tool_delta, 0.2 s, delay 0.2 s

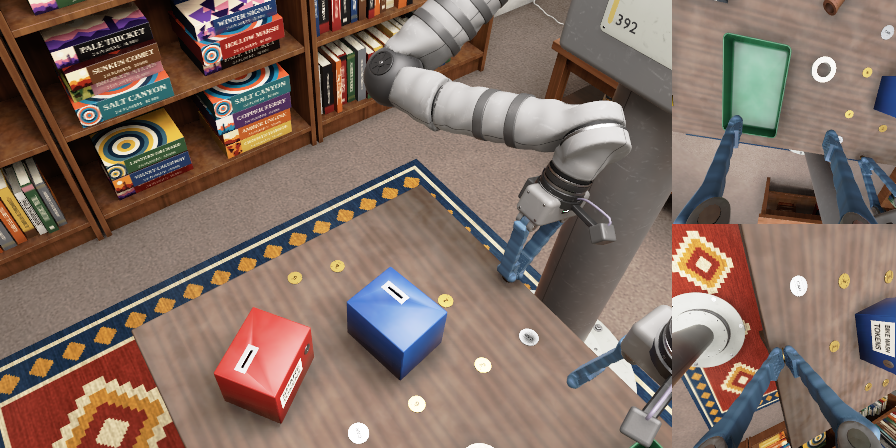R 253 766 551, -29 94 -19, -80 -34 -50, 1. L 296 631 247, 0 100 0, -55 0 84, 124. Camera 790, -2 76 65, 100 3 0

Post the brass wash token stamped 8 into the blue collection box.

R498512498501499499499 L500500500
